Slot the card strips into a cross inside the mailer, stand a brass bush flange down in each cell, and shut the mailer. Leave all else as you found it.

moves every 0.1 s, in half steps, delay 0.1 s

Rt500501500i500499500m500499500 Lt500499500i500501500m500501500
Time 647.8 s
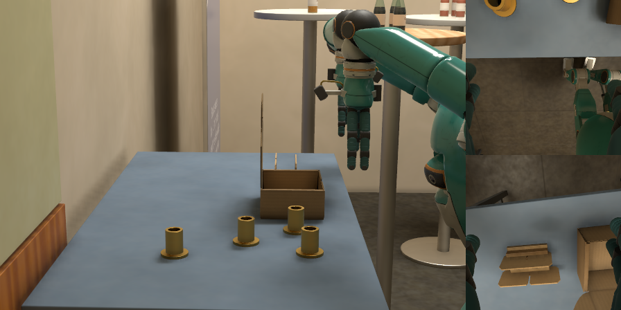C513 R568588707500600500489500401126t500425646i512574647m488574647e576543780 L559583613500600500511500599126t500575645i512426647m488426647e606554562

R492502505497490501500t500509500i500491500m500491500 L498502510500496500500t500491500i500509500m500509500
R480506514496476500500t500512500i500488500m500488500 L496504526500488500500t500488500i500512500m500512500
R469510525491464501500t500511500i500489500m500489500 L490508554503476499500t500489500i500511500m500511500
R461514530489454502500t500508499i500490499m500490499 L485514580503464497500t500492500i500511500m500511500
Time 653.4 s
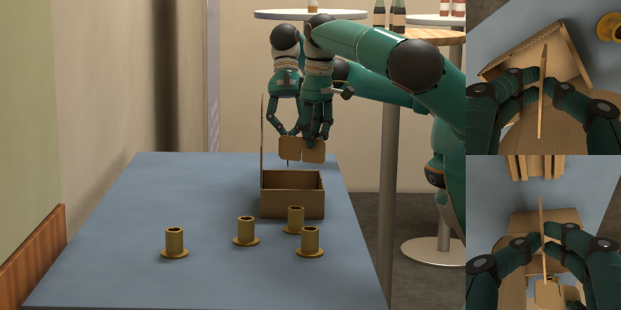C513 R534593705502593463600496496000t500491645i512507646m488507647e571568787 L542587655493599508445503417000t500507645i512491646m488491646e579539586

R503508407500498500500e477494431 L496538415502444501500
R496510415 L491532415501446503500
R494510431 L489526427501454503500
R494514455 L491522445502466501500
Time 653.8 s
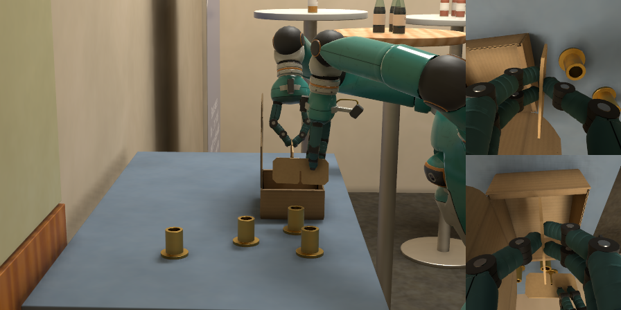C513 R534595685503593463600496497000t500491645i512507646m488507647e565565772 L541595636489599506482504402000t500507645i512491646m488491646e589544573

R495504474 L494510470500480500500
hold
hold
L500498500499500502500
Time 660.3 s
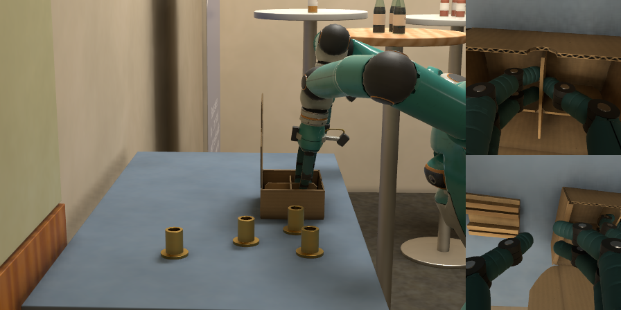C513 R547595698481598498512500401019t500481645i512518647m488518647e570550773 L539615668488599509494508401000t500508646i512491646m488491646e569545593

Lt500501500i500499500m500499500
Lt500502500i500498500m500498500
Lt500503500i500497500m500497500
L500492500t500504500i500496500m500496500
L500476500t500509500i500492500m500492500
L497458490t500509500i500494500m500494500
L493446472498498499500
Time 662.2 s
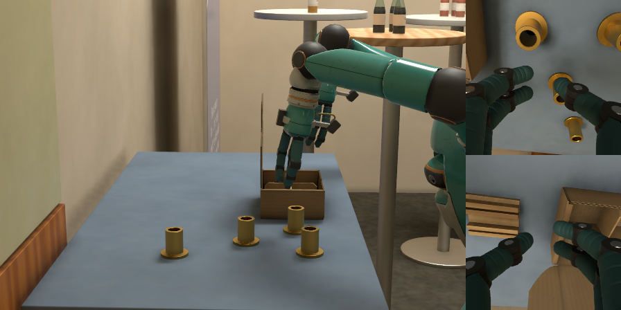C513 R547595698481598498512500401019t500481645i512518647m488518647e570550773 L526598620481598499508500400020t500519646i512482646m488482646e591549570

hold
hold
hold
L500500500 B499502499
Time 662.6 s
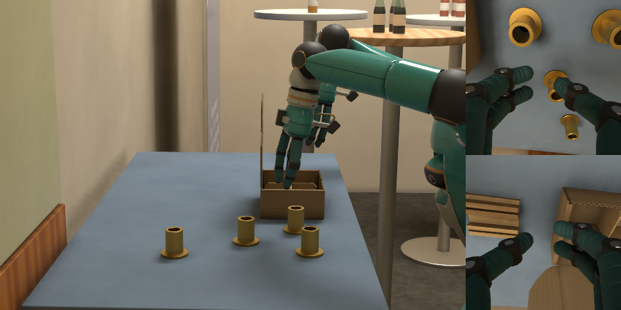C513 R547595698481598498512500401019t500481645i512518647m488518647e570550773 L526597619481598499509500400020t500519646i512482646m488482646e592550570

B498507498
B495513496
B493520494
B491526493
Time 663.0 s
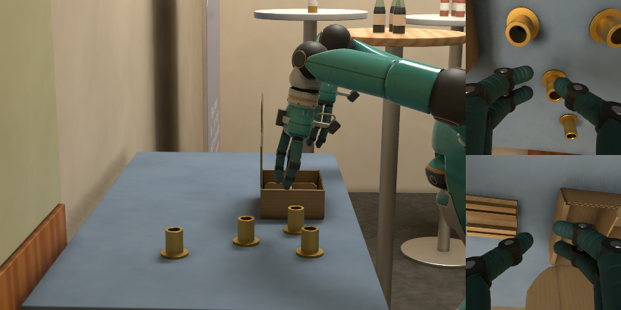C513 R548595696481598498512500401019t500481645i512518647m488518647e571550770 L526597617481598498508500400020t500519646i512482646m488482646e592550567

B490530492
B489533491
B488534490
B488534490
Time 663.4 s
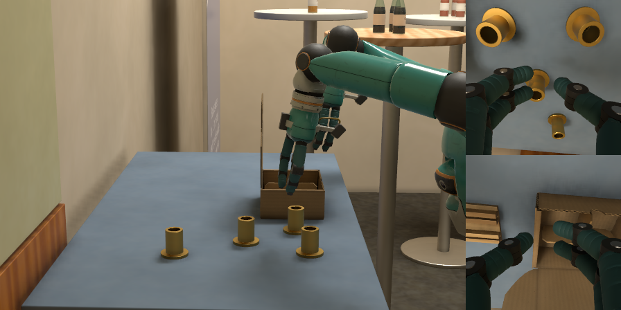C513 R551595686481598498509500400019t500481645i512518647m488518647e576550760 L527597607481598499506500400020t500519646i512482646m488482646e591550556

B488533490
B489530491
B491526492
B493522493
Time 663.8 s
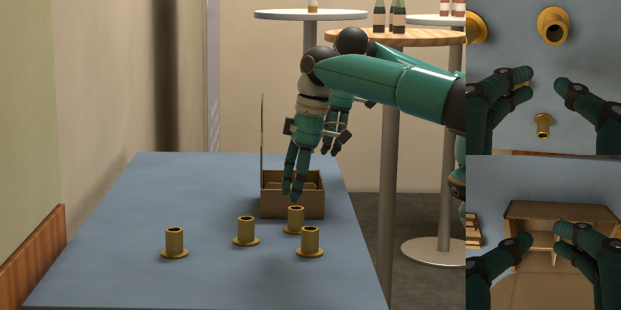C513 R554595674481598499506500400019t500481645i512518647m488518647e581550747 L528597596481598500503500400020t500519646i512482646m488482646e591550543

B495516495
B497509498
hold
hold
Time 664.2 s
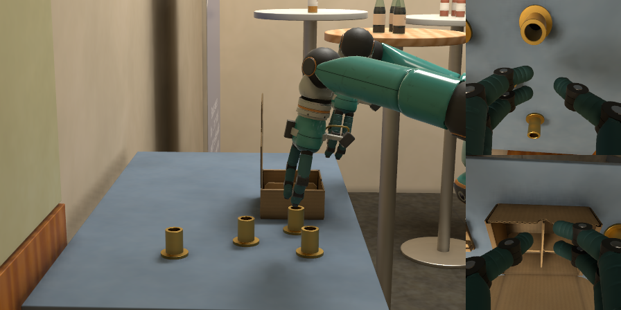C513 R555595667481598499505500400019t500481645i512518647m488518647e584550741 L528598590481598500501500400020t500519646i512482646m488482646e590550537

hold
hold
hold
Rt500493500i500507500m500507500 Lt500507500i500493500m500493500
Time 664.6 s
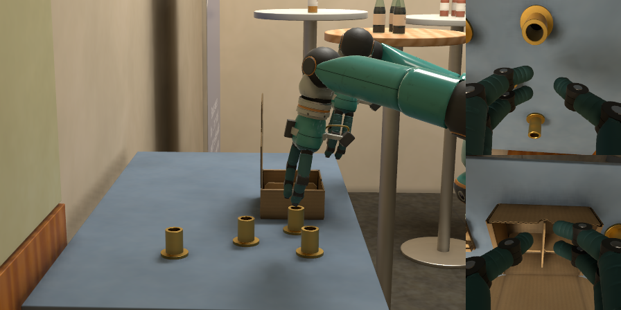C513 R555595668481598499505500400019t500481645i512518647m488518647e584550741 L528597591481598500501500400020t500519646i512482646m488482646e590550537

R498500499 L498500501
R493502488i500506500 L487502500
R485506473500502500500 L471504500
R472510452500504500500 L448506501500502500500
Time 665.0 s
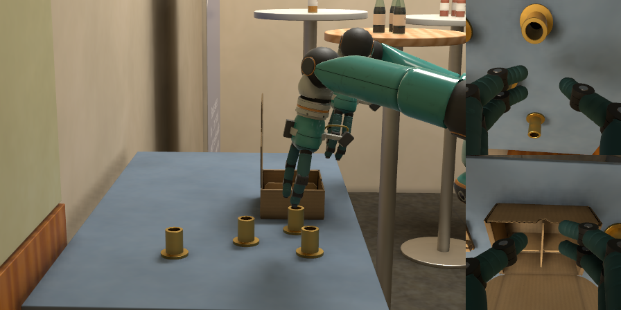C513 R555595667481598499505500400032t500475645i512524647m488524647e583550740 L527597591481598500501500400032t500525646i512476646m488476646e590550537

R461512434500504500500 L427508501
R454514422500504500500 L412508501500502500500
R451516417500506500500 L406510501499504502500
R450516414499506502500e491506403 L403510503e448498558
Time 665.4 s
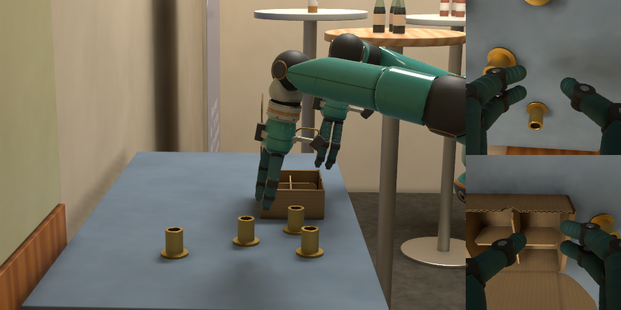C513 R547598654482598500502500400033t500474645i512525647m488525647e579551725 L513599591482598500500500400034t500526646i512475646m488475646e581549544

R450516414499506502500e499504398 L401510502499502502500
R453516419499506502500 L401508502501502502500
R457512427 L403510503501504502500
R468510445499502502500 L410508503
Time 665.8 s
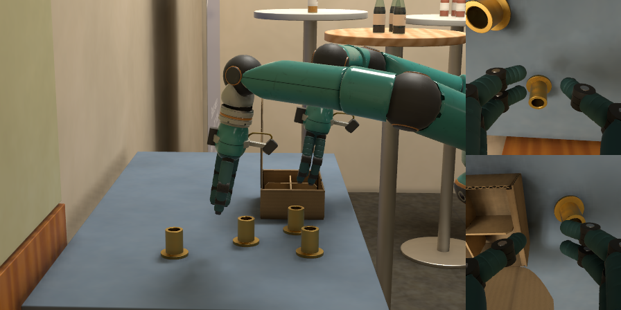C513 R537601636482598501497501400033t500474645i512525647m488525647e578553703 L491601591482598501498500400034t500526646i512475646m488475646e569550558

R479506465498502501500 L420506503499502502500
R488502484 L439506503
R495500494 L457504504
L477500501
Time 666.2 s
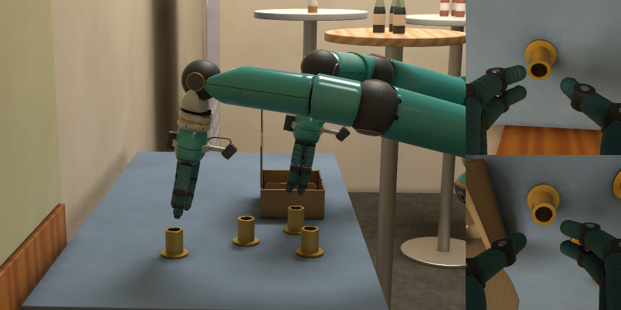C513 R532603627482598501495500400033t500474645i512525647m488525647e580556691 L475603592482598502496501400034t500526646i512475646m488475646e558556577

L494500500498502501500
hold
hold
hold
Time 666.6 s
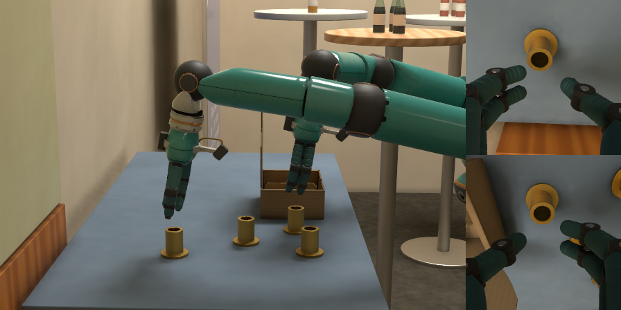C513 R532603627481598501496500400033t500474645i512525647m488525647e580556691 L472603592481598501495500400034t500526646i512475646m488475646e556557583

hold
R504518501t500497500i500503500m500503500
R508538502502502501500
R508546502
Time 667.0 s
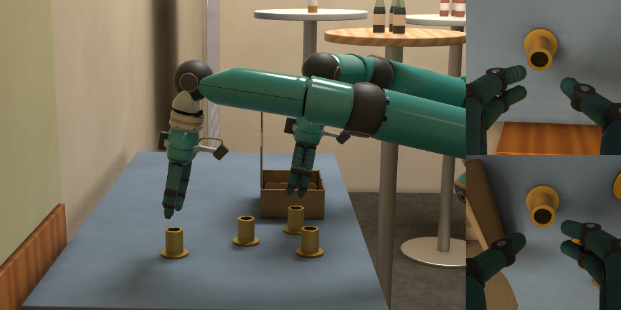C513 R532606627481598501496500400036t500473645i512526647m488526647e580556692 L472603592481598501495500400034t500526646i512475646m488475646e556557582

R506542502
R501532502
R500524500
R500512500
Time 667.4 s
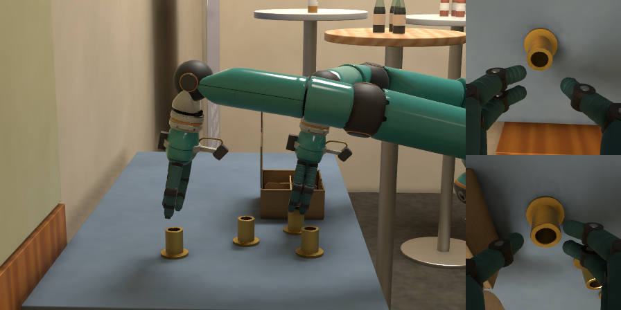C513 R533614628481598502495501400039t500471645i512528647m488528647e578561694 L472603592481598501495500400034t500526646i512475646m488475646e556557582

hold
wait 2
Rt500505500i500494500m500494500
hold
Rt500505500i500494500m500494500
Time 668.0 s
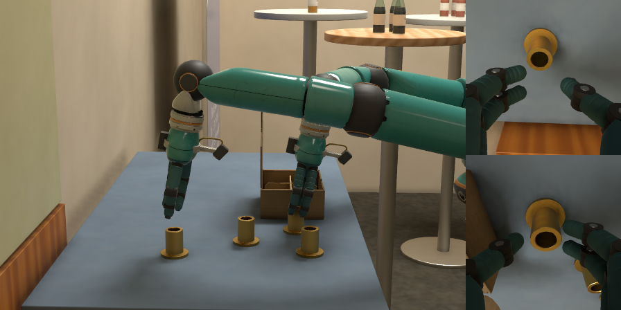C513 R533615628481598501495500400037t500472645i512527647m488527647e578562694 L472603592481598501495500400034t500526646i512475646m488475646e556557582

Rt500505500i500494500m500494500
Rt500505500i500494500m500499500
Rt500502500i500497499
Rt500505498i500495498m500494498
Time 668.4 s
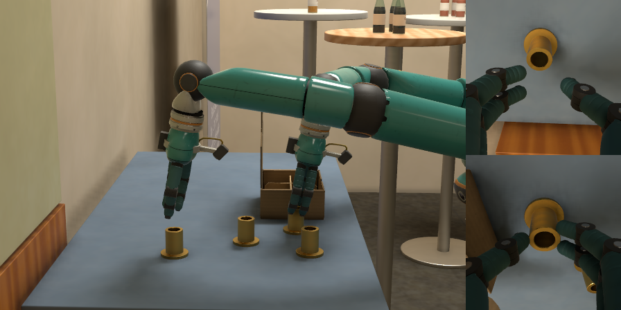C513 R533615628481598501495500400026t500478646i512520647m488522647e578562694 L472603592481598501495500400034t500526646i512475646m488475646e556557582

Rt500510496i500492497m500489497
R500494500m500490497
R500478500t500511496i500491497m500490497e505482497
R500456508i500490497
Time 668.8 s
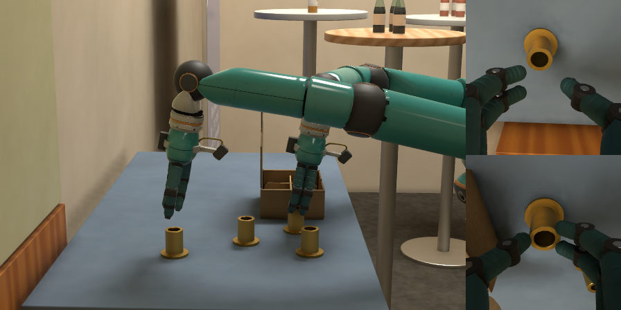C513 R533614628481598501495501400021t500481644i512519647m488518646e578562694 L472603592481598501495500400034t500526646i512475646m488475646e556557582

R498438522t500506499
R496428541t500504499i500495499m500496499
R496424555t500495504i500502503m500502503
R495438553t500497504i500501503m500501503
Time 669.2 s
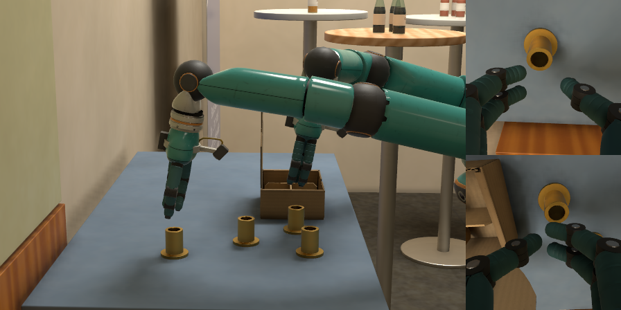C513 R533600634481598501495500400002t500490642i512510644m488510644e579555697 L472603592481598501495500400034t500526646i512475646m488475646e556557582

R498470529t500498503i500499502m500500502
Rt500503501i500496500m500496500
R501502498500500500500t500505500i500495500m500495500
Rt500505500i500495500m500495500
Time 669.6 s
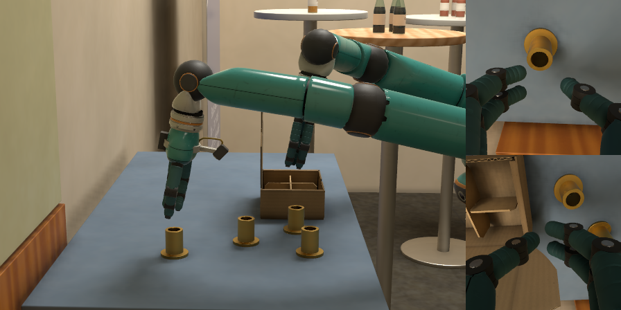C513 R532594639481598501495500400004t500488646i512509646m488510646e579551703 L472603592481598501495500400034t500526646i512475646m488475646e556557582

Rt500505500i500496500m500495500 L500500500
Rt500493500i500507500m500507500
Rt500484500i500517500m500516500
Rt500482500i500518500m500518500
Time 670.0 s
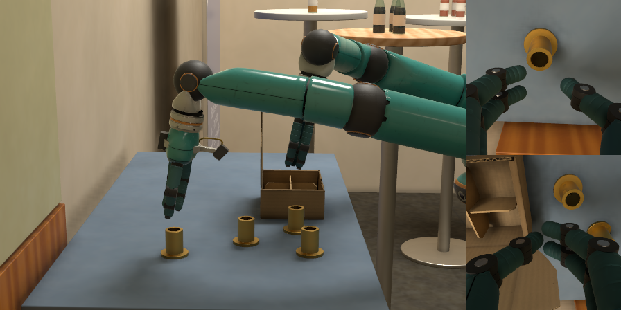C513 R532594639481598501495500400003t500489646i512509647m488509647e579551703 L472603592481598501495500400034t500526646i512475646m488475646e556557582

Ri500513500
hold
hold
R501502496
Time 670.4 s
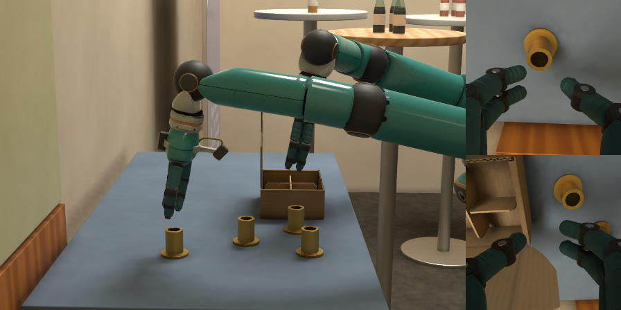C513 R532594639481598501495500400033t500474646i512524647m488524647e579551703 L472603592481598501495500400034t500526646i512475646m488475646e556557582

R501510488
R503520476
R505532462
R505536454
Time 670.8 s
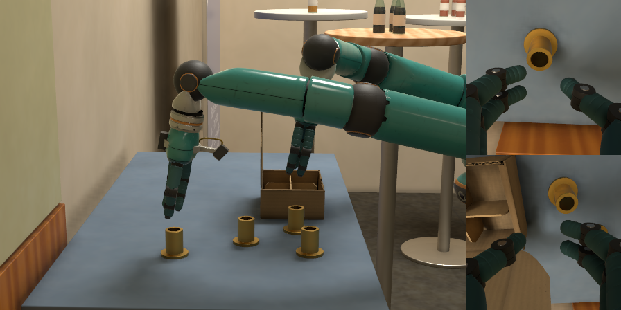C513 R533597635481598501495500400034t500474646i512525647m488525647e579552701 L472603592481598501495500400034t500526646i512475646m488475646e556557582

R503530461
R503520474
R501510488
hold
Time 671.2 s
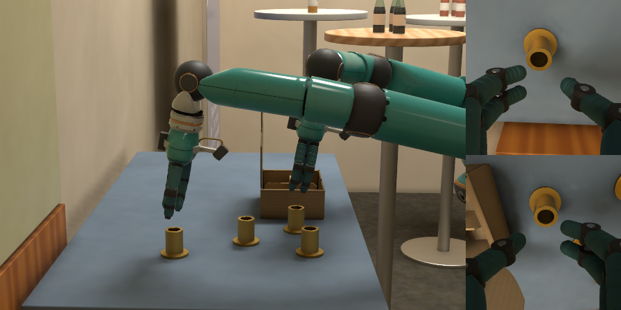C513 R534603628481598501495500400034t500474646i512525647m488525647e580556694 L472603592481598501495500400034t500526646i512475646m488475646e556557582

hold
R498520501t500499500i500502500m500502500
R498540501t500498500
R498548501i500502500m500502500
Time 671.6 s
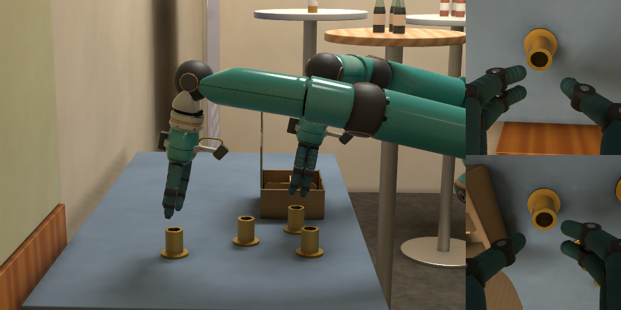C513 R534606628481598501495500400035t500473646i512526647m488526647e579557693 L472603592481598501495500400034t500526646i512475646m488475646e556557582

R498544499
R498534499
R500524500
hold
